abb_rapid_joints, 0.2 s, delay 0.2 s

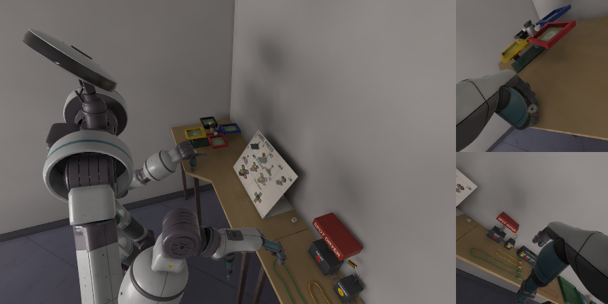R joints 1 43 55 141 50 -97 3, 395 -574 386, 27 -26 -93, 95 -11 30, 119, tips 21 -14 152, 30 130 154, 6 130 155. L joints 1 3 -9 131 -38 -112 66, 418 268 21, 0 0 -100, -27 -96 1, 21, tips 21 -36 154, 34 -76 154, 9 -76 155. Torso joints 555. Base. Camera 200 -827 1019, 30 72 -62, 93 -36 3
T_ROB_R: MoveAbsJ [0.5,43.4,54.9,140.8,50.0,-96.7,3.3], vmax, fine, tool0;
T_ROB_R: g_MoveTo 119.0;
T_ROB_R: Set_thumb [21.3,-13.6,151.9];
T_ROB_R: Set_index [29.9,129.6,153.6];
T_ROB_R: Set_middle [5.7,130.3,154.5];
T_ROB_L: MoveAbsJ [1.5,3.2,-8.8,131.0,-37.8,-112.3,65.6], vmax, fine, tool0;
T_ROB_L: g_MoveTo 20.6;
T_ROB_L: Set_thumb [21.2,-35.5,153.9];
T_ROB_L: Set_index [33.8,-76.5,154.5];
T_ROB_L: Set_middle [8.8,-76.5,154.7];
Set_torso [555.0];
Set_base [0.0,0.0,0.0];

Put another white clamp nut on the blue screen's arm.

T_ROB_R: Set_thumb [21.2,-13.5,151.9];
T_ROB_R: Set_index [30.0,129.5,153.6];
T_ROB_R: Set_middle [5.7,130.2,154.5];
T_ROB_L: MoveAbsJ [2.0,3.3,-9.1,131.5,-38.5,-113.2,64.9], vmax, fine, tool0;
T_ROB_L: g_MoveTo 2.2;
T_ROB_L: Set_thumb [23.6,-58.9,146.1];
T_ROB_L: Set_index [31.9,-66.7,151.2];
T_ROB_L: Set_middle [7.9,-65.7,150.4];
Set_base [-0.1,0.0,0.0];
